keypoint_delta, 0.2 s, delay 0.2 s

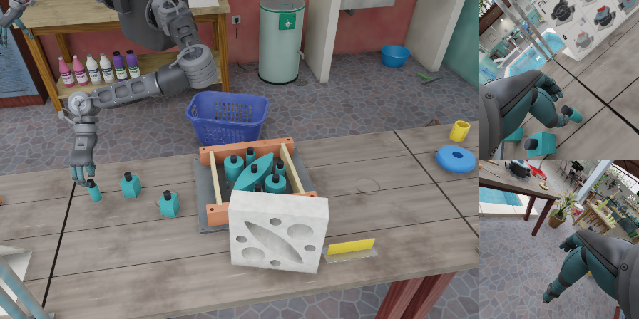R -1016 658 1582, 0 100 0, -72 0 -70, 96, tips 15 -12 123, 21 106 124, 4 106 125, -13 107 122. L -484 769 802, 1 100 -1, 3 1 100, 40, tips 15 -19 124, 24 -74 125, 6 -74 125, -10 -40 66. Base. Camera 1721, -1 66 75, 100 2 0

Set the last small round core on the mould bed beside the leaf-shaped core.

R500500500t500500500 L502528501497500489498500511t500495500i500507500m500506500r500500500
